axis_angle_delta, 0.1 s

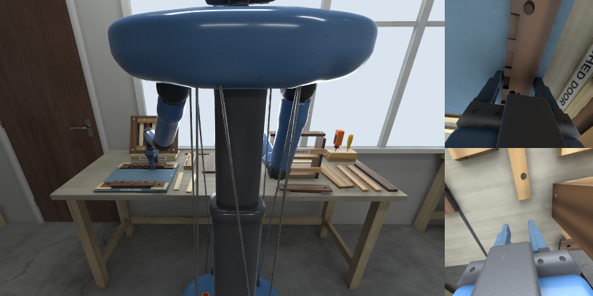R 445 -148 80, 0 0 -100, 0 -100 0, 40. L 552 504 24, 0 0 -100, 100 -1 0, 71. Base. Camera -651 44 648, 92 0 -38, 0 -100 0

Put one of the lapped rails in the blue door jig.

right position: 0.0 0.0 0.0
left position: 0.0 0.0 0.1
base: 0.0 0.0 0.0
